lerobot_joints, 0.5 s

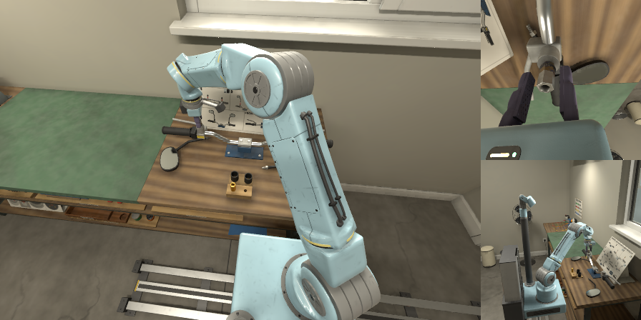R joints -31 43 21 75 -37 77 -68, 507 406 156, 0 -1 -100, -99 -17 0, 35. Torso joints 490. Base. Camera 12 193 647, 58 7 -81, 12 -99 0
{"j1.pos": -30.7, "j2.pos": 43.1, "j3.pos": 20.9, "j4.pos": 75.1, "j5.pos": -37.4, "j6.pos": 76.7, "j7.pos": -67.9, "grip.pos": 48, "t1.pos": 490.0, "forward.pos": 0.0, "left.pos": 0.0, "turn_left.pos": 0.0}

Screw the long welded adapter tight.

{"j1.pos": -24.3, "j2.pos": 45.7, "j3.pos": 31.4, "j4.pos": 73.6, "j5.pos": -46.8, "j6.pos": 79.8, "j7.pos": -120.3, "grip.pos": 48, "t1.pos": 490.0, "forward.pos": 0.1, "left.pos": -0.2, "turn_left.pos": 0.0}
